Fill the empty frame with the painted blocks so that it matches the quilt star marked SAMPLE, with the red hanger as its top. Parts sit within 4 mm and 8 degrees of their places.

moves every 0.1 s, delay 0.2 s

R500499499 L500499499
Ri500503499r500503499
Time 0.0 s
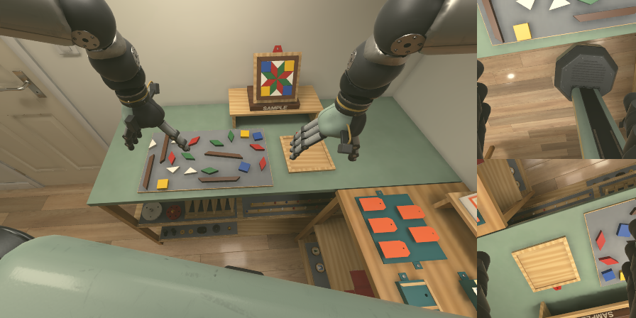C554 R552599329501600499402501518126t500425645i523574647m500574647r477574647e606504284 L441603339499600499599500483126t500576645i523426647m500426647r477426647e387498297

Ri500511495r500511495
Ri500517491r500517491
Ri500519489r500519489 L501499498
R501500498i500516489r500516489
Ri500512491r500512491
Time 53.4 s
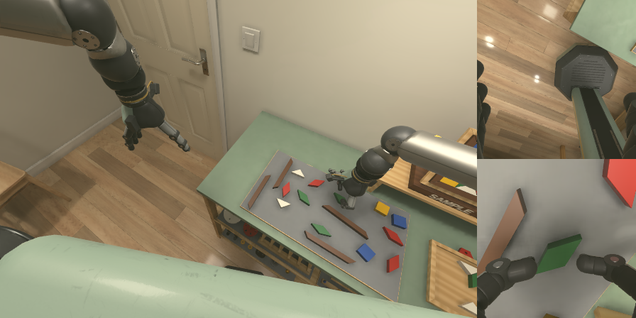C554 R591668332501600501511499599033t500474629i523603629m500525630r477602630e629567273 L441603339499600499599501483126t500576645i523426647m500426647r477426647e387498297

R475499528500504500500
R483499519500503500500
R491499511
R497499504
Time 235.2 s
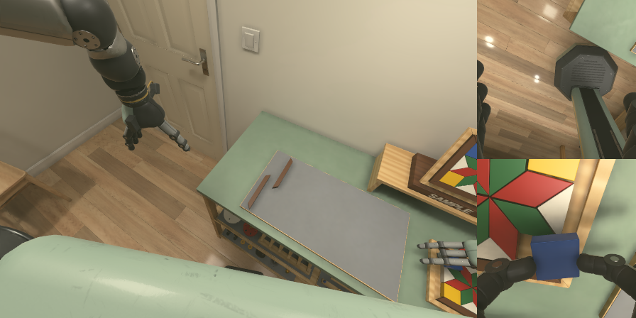C554 R666670275499600500405499532034t500473629i523586641m500525631r477582643e641553220 L441603339499600499599501483126t500576645i523426647m500426647r477426647e387498298

R504499500500509499500i500498501
hold
hold
R501504498502500501500
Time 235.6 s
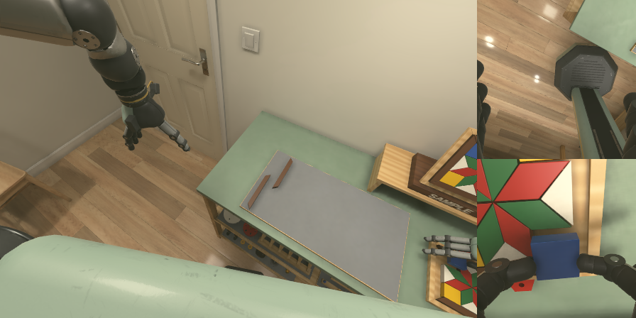C554 R670671276500600500415500553034t500473629i523585642m500525631r477582643e641555222 L441603339499600499599501483126t500576645i523426647m500426647r477426647e387498298

R502508497504500501500
R501509497504500501500
R500506498
R499504499
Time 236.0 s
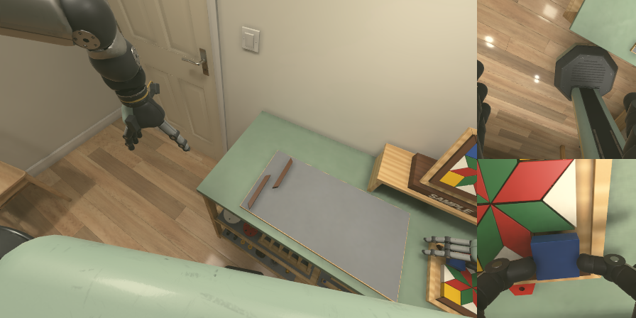C554 R670673275499600503415497553034t500473629i523584643m500525631r477582643e642555222 L441603339499600499599501483126t500576645i523426647m500426647r477426647e387498298

R499503499
R499502499
R499501499
hold
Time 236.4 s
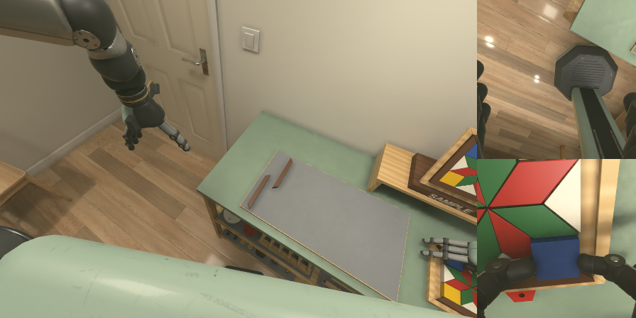C554 R671675275498600504416496553034t500473629i523584643m500525631r477582643e641556222 L441603339499600499599501483126t500576645i523426647m500426647r477426647e387498298

hold
hold
R498500500t500502500m500497499
Rt500501500m500499500
R498500500t500499500m500501500
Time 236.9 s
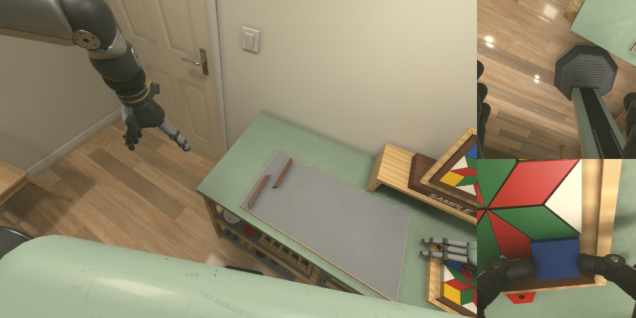C554 R671676275498600504415496553034t500473629i523584643m500525631r477582643e641556222 L441603339499600499599501483126t500576645i523426647m500426647r477426647e387498298

hold
Rt500498500m500502500
R499498499t500498500i500509494m500503500r500510495
R499494499t500498500i500513491r500512493
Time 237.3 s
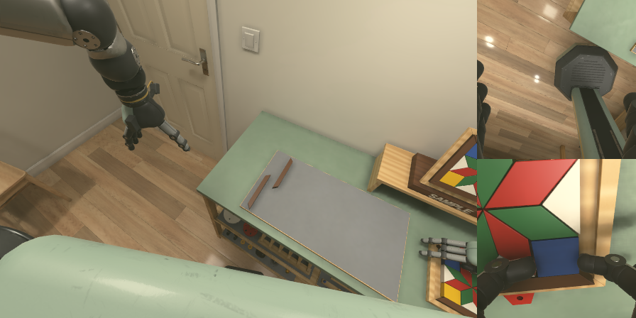C554 R670676275498600504415496553036t500473629i523584643m500526631r477582643e641556223 L441603339499600499599501483126t500576645i523426647m500426647r477426647e387498298

R498489499i500513491r500513492
R495486502i500510493m500500499r500511492
R490484506i500507495r500509493
R480486512i500505496r500506495
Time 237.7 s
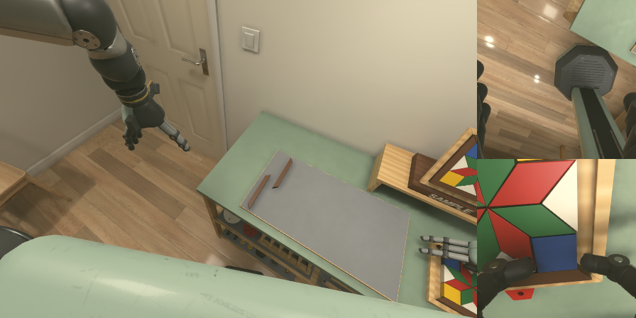C554 R670674275498600504415496553040t500471629i523596634m500528631r477595635e641555222 L441603339499600499599501483126t500576645i523426647m500426647r477426647e387498298

R471488518
R462491524499500500500
R457494528
R454497530
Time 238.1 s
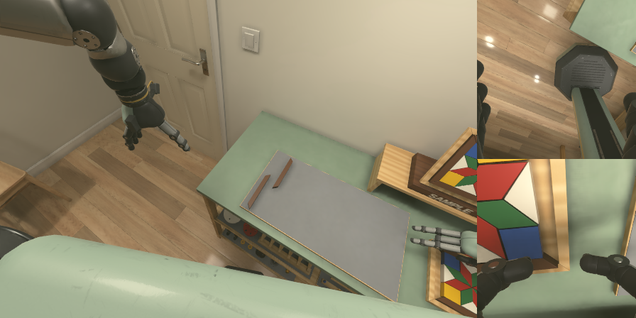C554 R661668282499600504415497553040t500470629i523602630m500528630r477602630e641553221 L441603339499600499599501483126t500576645i523426647m500426647r477426647e387498298

R454499529
R454499529500501500500
R453499529
R453499530499500500500
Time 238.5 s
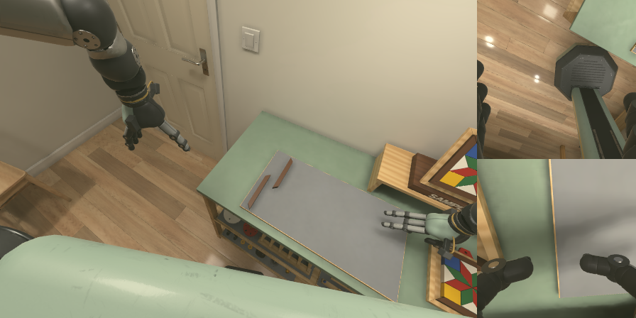C554 R642668295499600503416497553040t500470629i523602629m500528630r477602630e642557227 L441603339499600499599501483126t500576645i523426647m500426647r477426647e387498298

R453500530e495514536
R454500529
R454499529
R454499529
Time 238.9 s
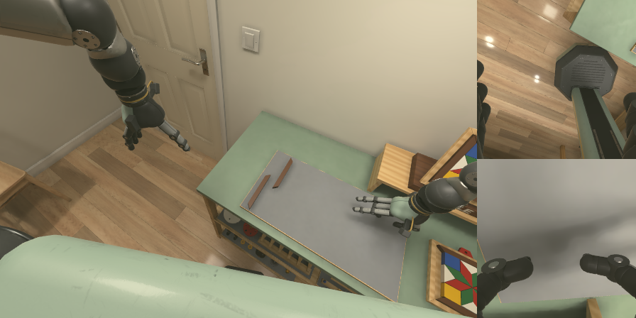C554 R622668308499600503416498554040t500470629i523602629m500528630r477602630e640563240 L441602339499600499599501483126t500576645i523426647m500426647r477426647e387498298

R453499530499501500500
R454500529
R454500529e479508544
R454499529e476498548
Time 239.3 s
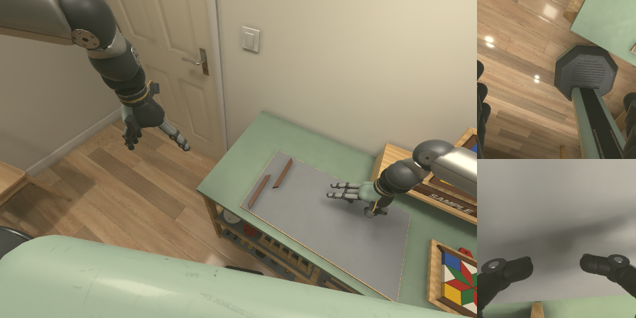C554 R602668321499600502416498555040t500470629i523602629m500528630r477602630e635570257 L441602339499600499599501483126t500576645i523426647m500426647r477426647e387498297

R454499529e474495547
R454499529500500500500e470495546
R455499528e467497543
R454499529500500500500e463500541
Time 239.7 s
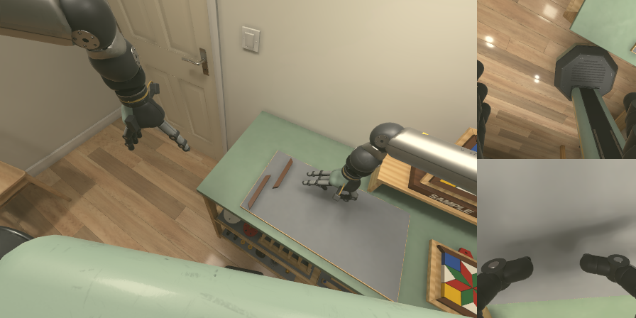C554 R583668334500600501416499555040t500470629i523602629m500528630r477602630e626571276 L441603339499600499599501483126t500576645i523426647m500426647r477426647e387498297

R456500528e460503538
R455499528500500500500
R456499528500500500500e455500533
R460500525e457495529
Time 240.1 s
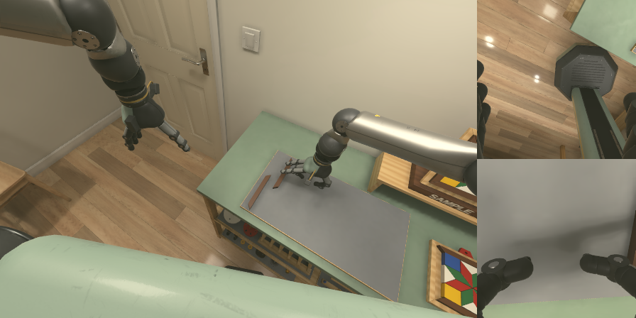C555 R564668347500600501416500555040t500470629i523602629m500528630r477602630e611570293 L441603339499600499599500483126t500576645i523426647m500426647r477426647e388498297

R468499520500500500500e463495522
R478499514
R488499507
R495500502
